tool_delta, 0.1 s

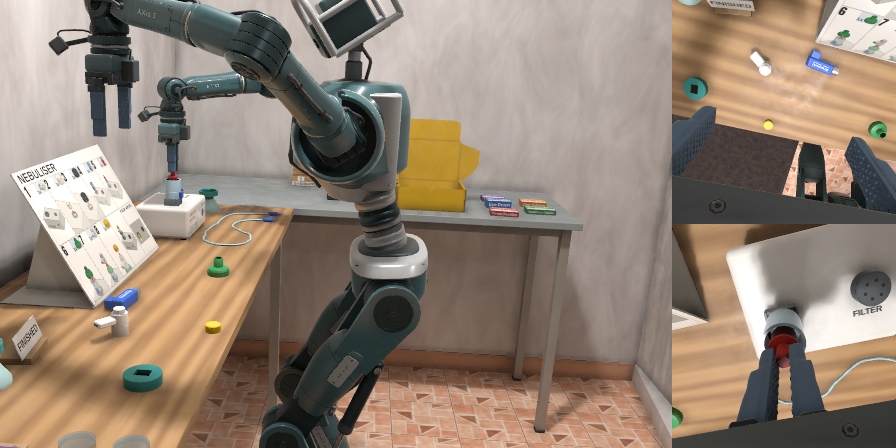R -427 329 1809, 0 100 0, 4 0 100, 11. L -385 147 1190, 0 100 0, 4 0 100, 110. Base. Camera 522, 1 25 97, 100 -4 0

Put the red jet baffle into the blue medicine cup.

R500500514500500500498 L500500500 B500500500
